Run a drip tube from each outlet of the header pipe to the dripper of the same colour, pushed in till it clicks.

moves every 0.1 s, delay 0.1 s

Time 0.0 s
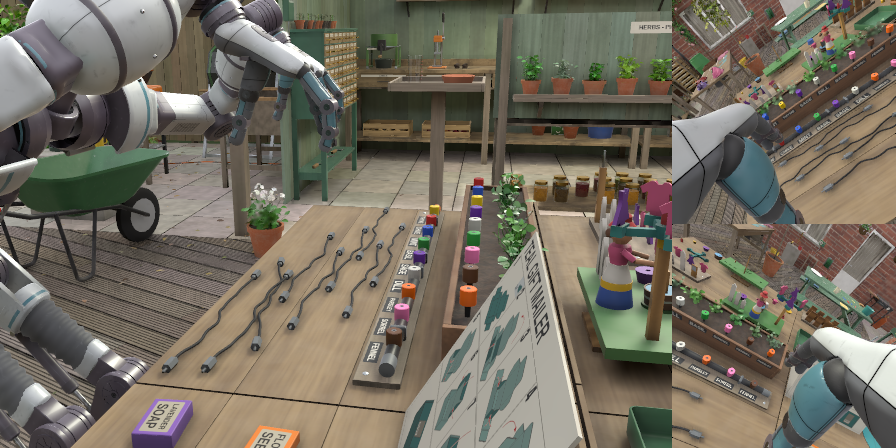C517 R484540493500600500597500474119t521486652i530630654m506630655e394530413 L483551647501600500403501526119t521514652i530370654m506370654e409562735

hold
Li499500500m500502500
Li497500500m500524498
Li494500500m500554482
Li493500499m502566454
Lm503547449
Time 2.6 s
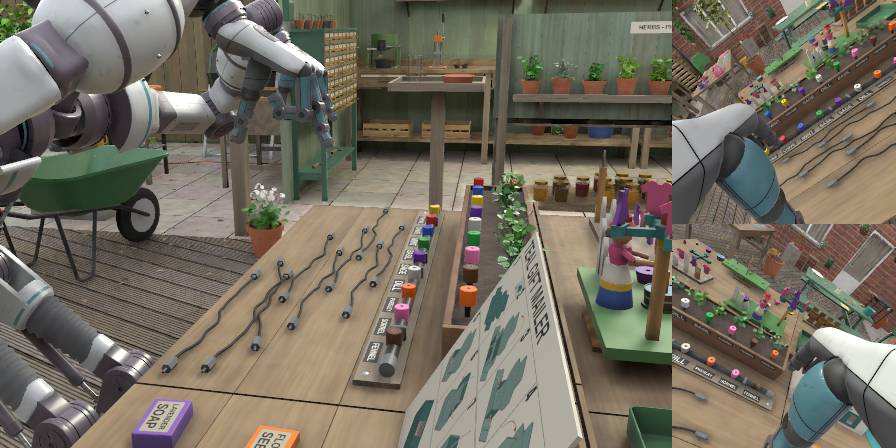C517 R484540499500600501597500475084t521486652i522625654m508554593e395530420 L482550653501600500403501525083t521514652i522374654m508446593e408562742

B493524502
B493527503
B492530503
B491532503
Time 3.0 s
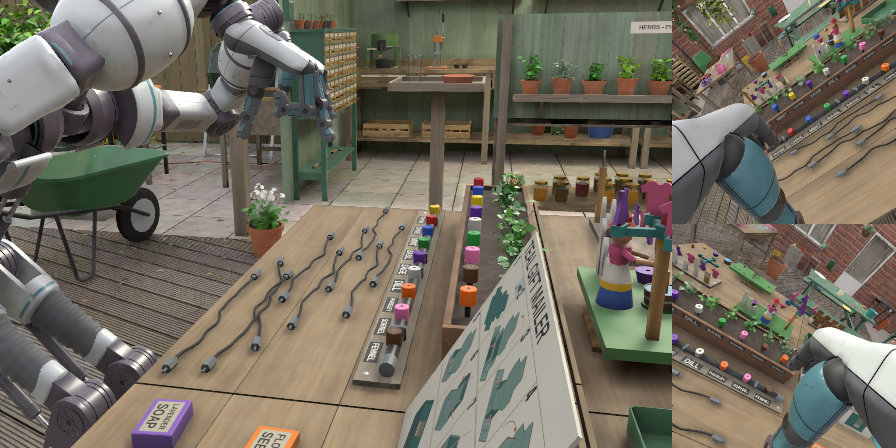C517 R485540509500600501597500475084t521486652i522625654m508554593e396530429 L482550664501600500403501525083t521514652i522374654m508446593e407562751

B491534503
B490536504
B490538504
B490539504
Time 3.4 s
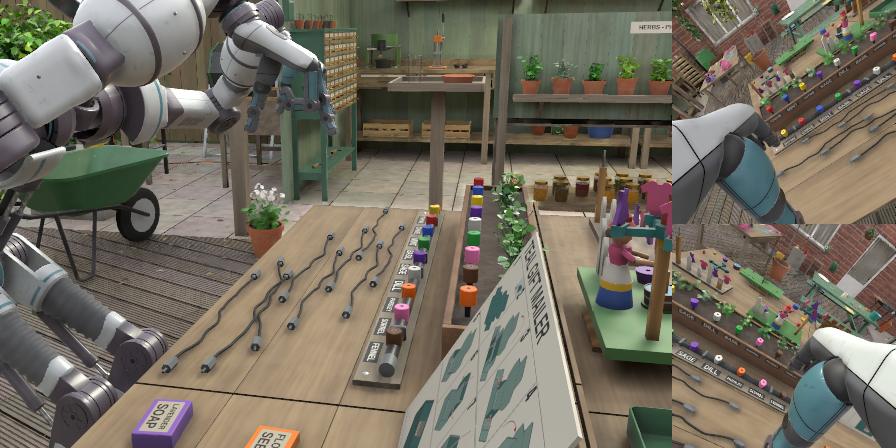C517 R485540526500600500597500476084t521486652i522625654m508554593e397530445 L481551680501600500403501524083t521514652i522374654m508446593e406562767

B490539504
B489539504
B489539504
B489539504
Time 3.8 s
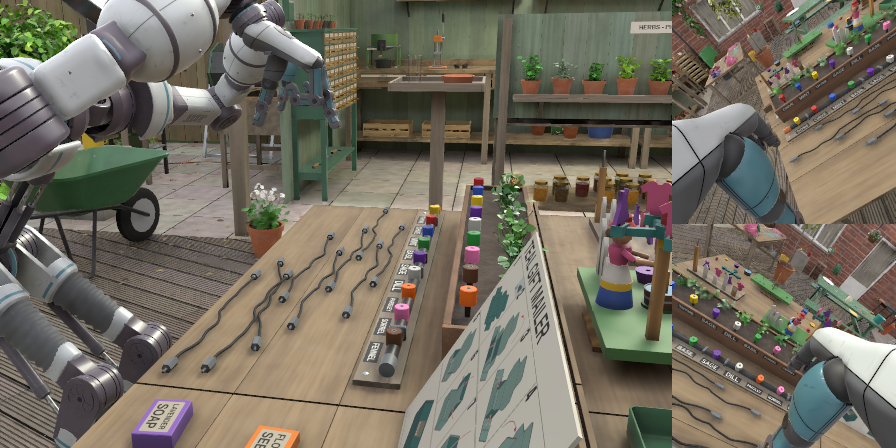C517 R486540547500600500597500478084t521486652i522625654m508554593e399530467 L479551702501600500403501523083t521514652i522374654m508446593e403562790

B490538504
B490537504
B490536503
B491534503
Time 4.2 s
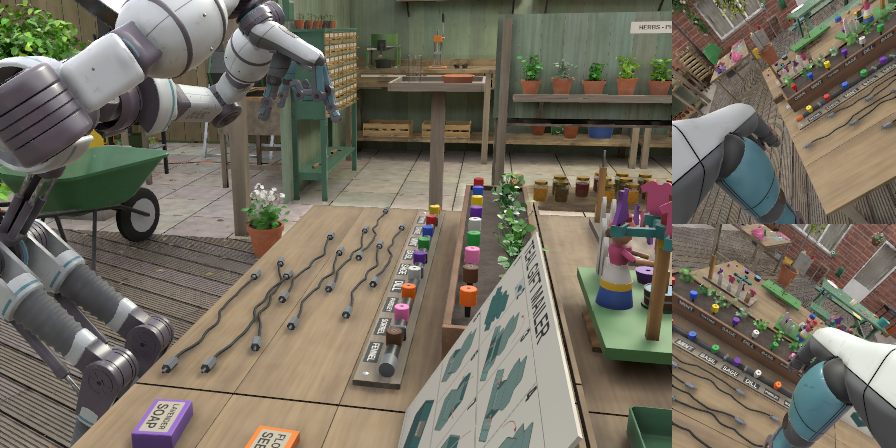C517 R486540566500600500598500479084t521486652i522625654m508554593e400530485 L478551721501600500402501521083t521514652i522374654m508446593e400562807

B492532503
B492529503
B492527503
B493524503
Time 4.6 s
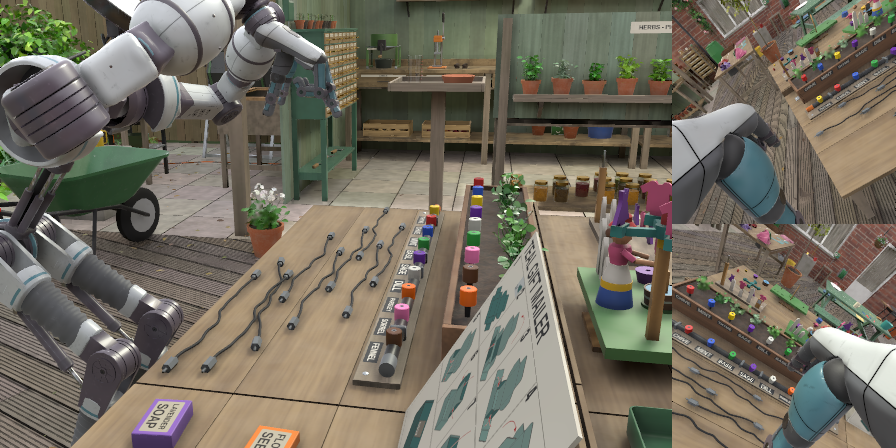C517 R486540580500600500598500480084t521486652i522625654m508554593e401530496 L477551734501600500402501521083t521514652i522374654m508446593e399562818

B495521502
B496518501
B496514501
B497510501
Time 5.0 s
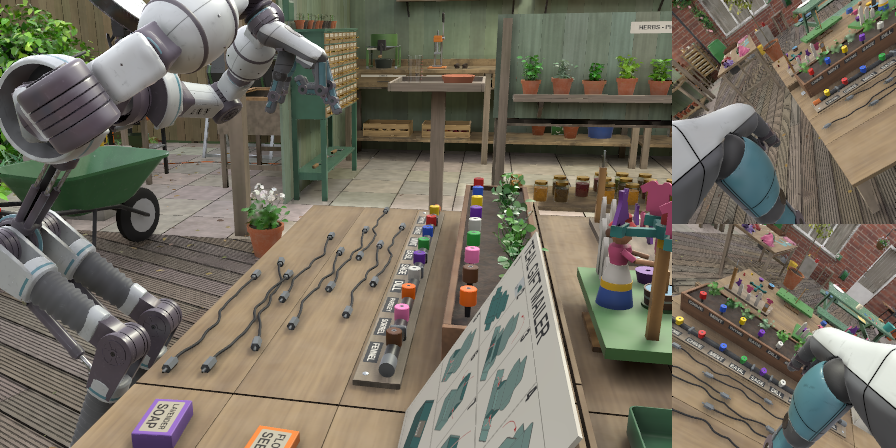C517 R486540590500600500598500480084t521486652i522625654m508554593e401530506 L475551745501600500402501520083t521514652i522374654m508446593e397562828

B498507501
hold
hold
hold
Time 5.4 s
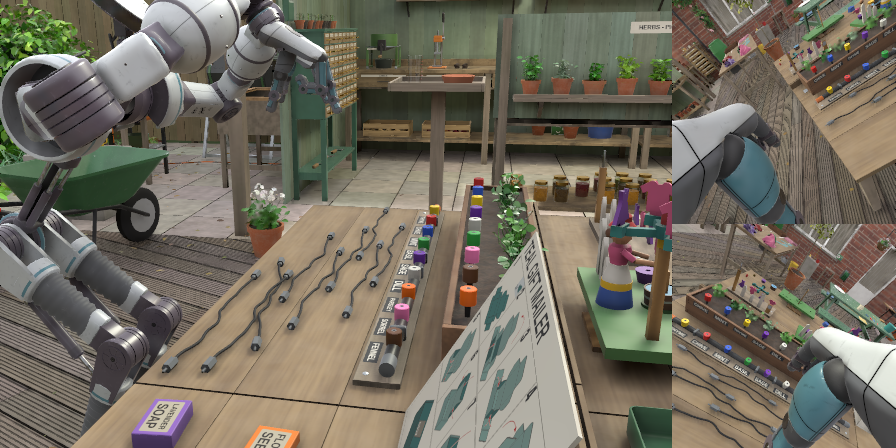C517 R486540594500600500598500480084t521486652i522625654m508554593e401530509 L475551749501600500402501520083t521514652i522374654m508446593e396562831

hold
hold
hold
hold
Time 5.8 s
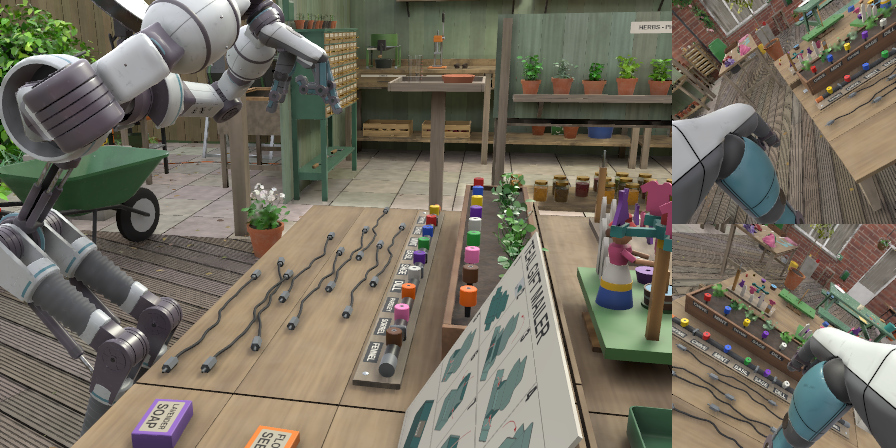C517 R486540594500600500598500480084t521486652i522625654m508554593e401530509 L475551748501600500402501520083t521514652i522374654m508446593e396562831

R500501500
R499502501502500501500
R498502503503500501500
R497503505505500502500
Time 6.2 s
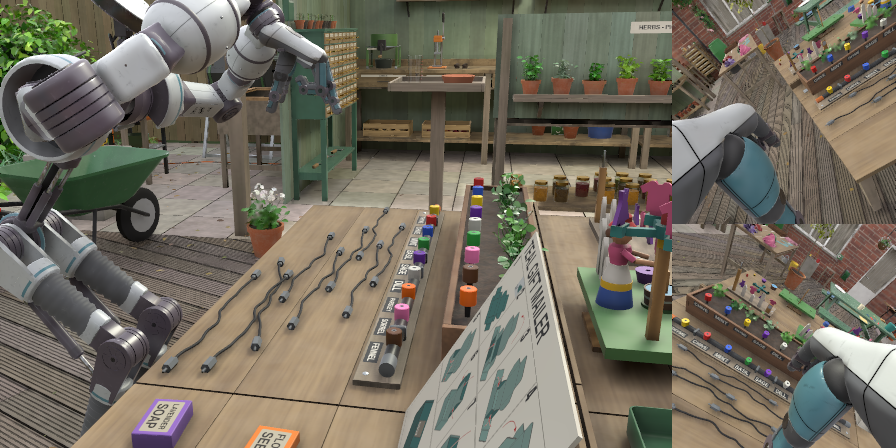C517 R486540594500600502598501480084t521486652i522625654m508554593e401531509 L475551748501600500402501520083t521514652i522374654m508446593e396562831

R496504507506500502500e496500498
R496506508508500503500e494500497
R494506510509499504500e493501496
R493505511511500504500e492501496
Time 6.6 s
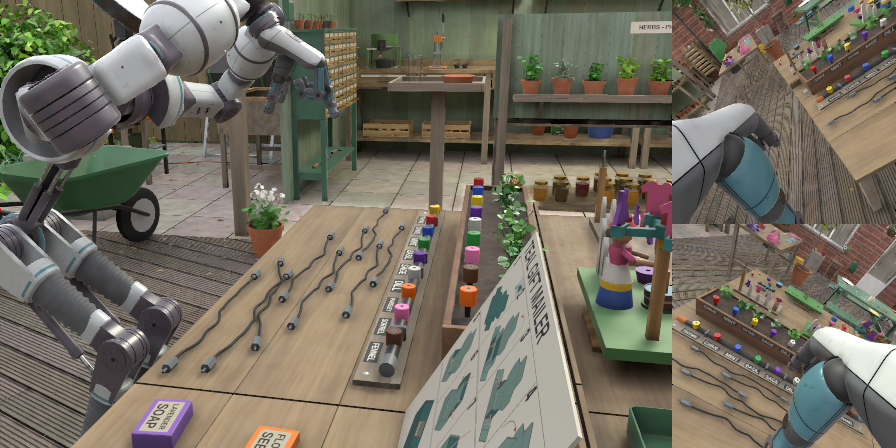C517 R484542598496599512598507481084t521486652i522625654m508554593e399531508 L475550748501600500402501520083t521514652i522374654m508446593e396562831

R491505513512501504500e493505496
R490505514514501505500e491506495
R489505515516501507500e491504496
R489502516517501507500e489503495
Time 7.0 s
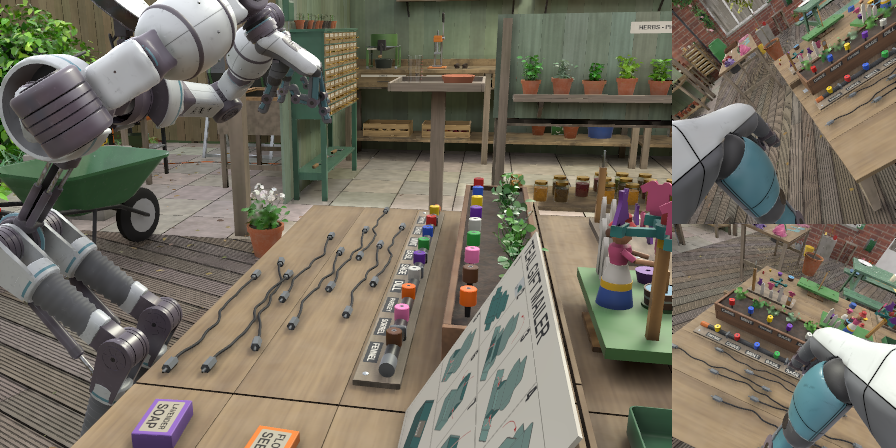C517 R479544604488595529597517482084t521486652i522625654m508554593e396533506 L475551748501600500402501520083t521514652i522374654m508446593e396562831

R488500518518502508500e488503494
R486498519520503509500e486505493
R486495519522504510500e486505494
R486492518523505511500e487506495
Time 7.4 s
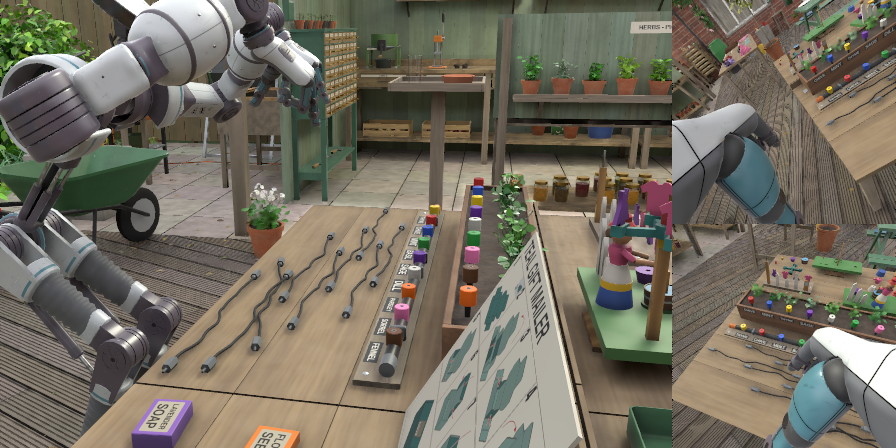C517 R474544612480584551594531486084t521486652i522625654m508554593e392534504 L475551748501600500402501520083t521514652i522374654m508446593e396562831

R486488517524506513500e484506493
R486485516525507514500e484506494
R488480514526507515500e484507494
R490476512528508516500e482506494
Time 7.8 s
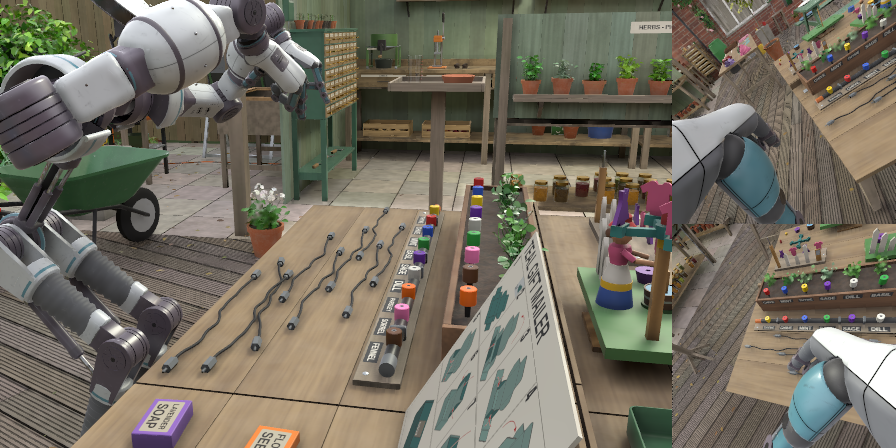C517 R467536621471553580583555493084t521486652i522625654m508554593e384537501 L475551748501600500402501520083t521514652i522374654m508446593e396562831

R493472509529510518500e481505494
R495470505529511519500e480506494
R499468500530511521500e481506495
R503465494531511522500e480506495
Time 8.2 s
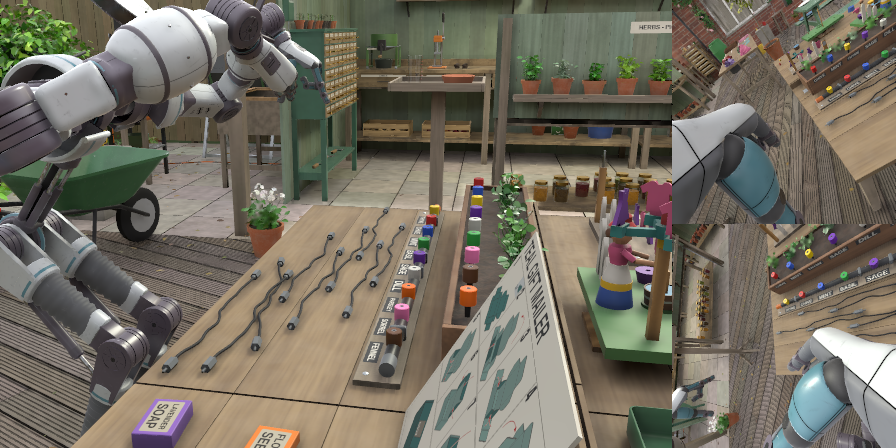C517 R464524625474515595568573507084t521486652i522625654m508554593e378538499 L475551748501600500402501520083t521514652i522374654m508446593e396562831

R507464488531512523500e479506495
R511465482531513525500e477503495
R515466476532513526500e478503496
R519469469533514527500e477506496
